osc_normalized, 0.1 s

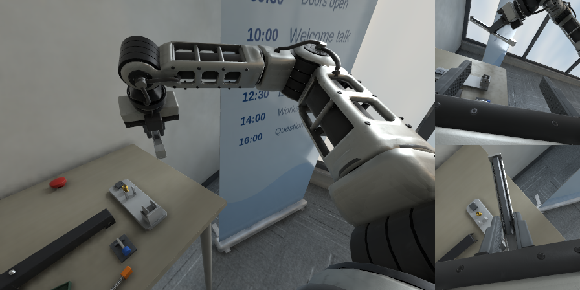R 528 -177 1001, 54 -15 -83, -26 -96 0, 21. L 425 119 1042, 11 -98 -19, -98 -14 17, 110. Base. Camera 111 -56 1207, 67 -53 -52, -62 -78 0

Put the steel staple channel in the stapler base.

[0.039, 0.082, -0.106, -0.004, 0.003, 0.101, 0.99, 0.000, 0.000, 0.000, 0.000, 0.000, 0.000, -1.00, 0.000, 0.000, 0.000]
